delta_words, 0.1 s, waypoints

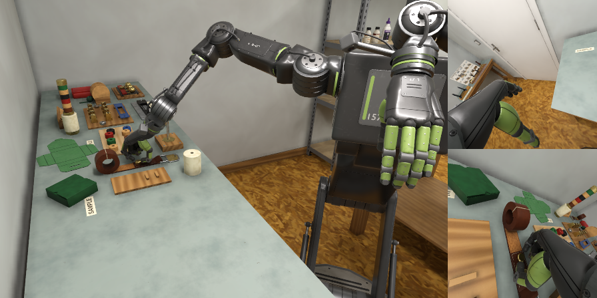R -283 529 941, 1 100 1, -96 1 28, 12, tips 17 28 107, 18 67 108, 7 43 74, -10 40 64, -22 40 59. L 269 251 459, 0 100 0, 32 0 95, 96, tips 15 12 123, 21 -106 124, 4 -106 125, -13 -107 122, -28 -104 102. Base. Camera 1400, 0 45 89, 100 -1 0

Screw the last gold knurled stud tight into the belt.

R left 1 down 1 near 2 tipaway 0 open 1t501499500i501499500m500500500r500500502l501499501 L near 1 B500500500
